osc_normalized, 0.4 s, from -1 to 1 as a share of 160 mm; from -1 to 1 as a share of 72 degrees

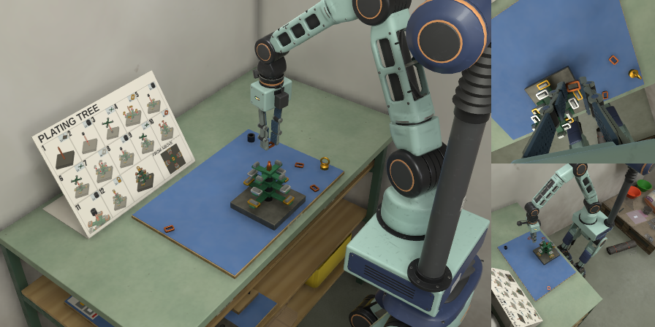R 483 -83 162, 1 0 -100, -21 -98 0, 25. Base. Camera -315 1052 1156, 48 -62 -61, -79 -61 0

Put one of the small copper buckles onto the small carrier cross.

[-0.087, 0.425, 0.080, -0.003, -0.004, 0.149, 0.73, 0.000, 0.000, 0.000]
